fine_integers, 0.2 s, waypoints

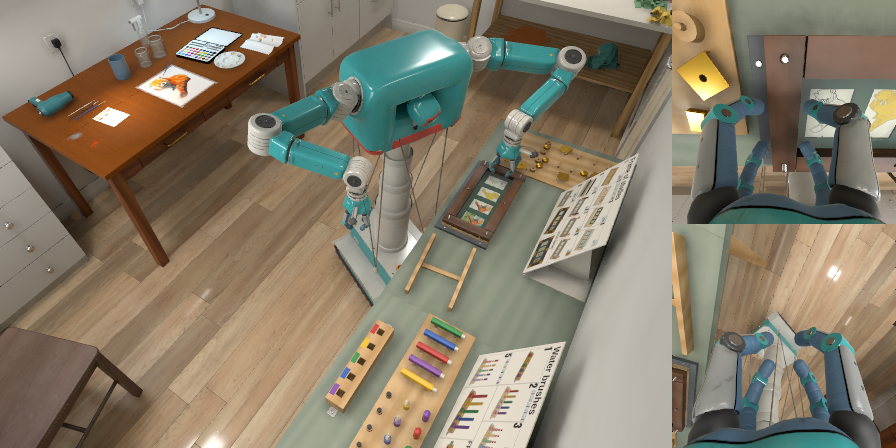R 362 -393 160, 0 -1 -100, -99 -12 0, 36, tips 0 -24 123, 25 0 123, 0 25 123, -25 0 123. L 316 262 46, -1 0 -100, 96 -28 -1, 60, tips 0 37 123, 37 0 123, 0 -37 123, -37 0 123. Base. Camera 1160 -838 1246, -58 27 -77, 46 88 -4
36210,-39318,16045,23451,-20794,24,3561,0,-2418,12289,2454,0,12297,0,2483,12300,-2468,0,12311,31582,26196,4585,-25153,-18799,127,6003,0,3682,12317,3679,0,12315,0,-3661,12301,-3665,0,12305,0,0,0

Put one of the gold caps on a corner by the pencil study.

36189,-39320,16054,23454,-20795,27,3596,0,-2353,12228,2486,0,12349,0,2512,12310,-2499,0,12321,31650,26641,6862,-24566,-19557,136,5326,0,3182,12317,3179,0,12315,0,-3161,12301,-3165,0,12305,29,1,-3
